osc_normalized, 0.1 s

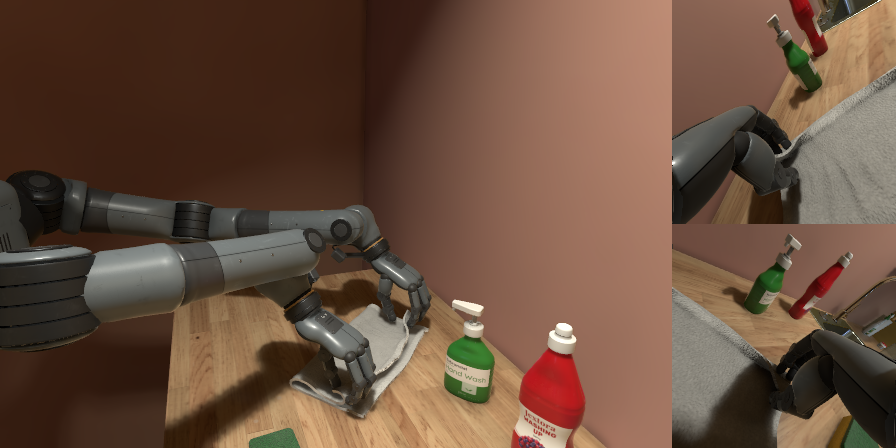R 676 29 945, 8 -5 -100, 87 -48 9, 27, tips 17 25 123, 25 68 125, 6 68 124, -14 68 121. L 793 238 947, 8 -4 -100, -87 49 -9, 27, tips 17 -25 123, 25 -68 125, 6 -68 125, -14 -68 121. Camera 666 -574 1427, -1 95 -32, 100 1 0

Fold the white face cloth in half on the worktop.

[0.028, -0.015, 0.006, -0.016, -0.019, 0.000, 0.44, 0.000, 0.000, 0.000, 0.000, 0.000, 0.000, 0.000, 0.000, 0.000, 0.000, 0.000, 0.000, 0.028, -0.016, 0.002, -0.015, -0.025, 0.000, 0.45, 0.000, 0.000, 0.000, 0.000, 0.000, 0.000, 0.000, 0.000, 0.000, 0.000, 0.000, 0.000]
